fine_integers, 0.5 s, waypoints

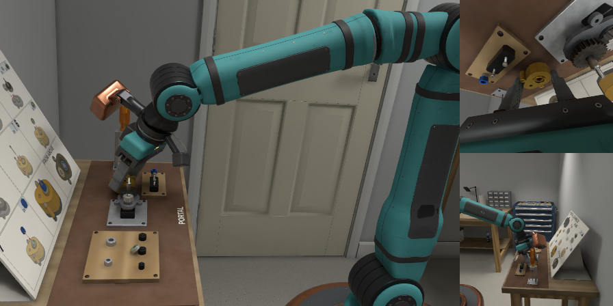R 676 -82 31, 38 -25 -89, 56 83 0, 51. Camera 691 760 433, -24 -90 -36, -97 22 11
67558,-8211,3111,7807,25681,-1873,5119

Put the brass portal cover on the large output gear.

67404,-7695,6350,-1379,26656,339,4109
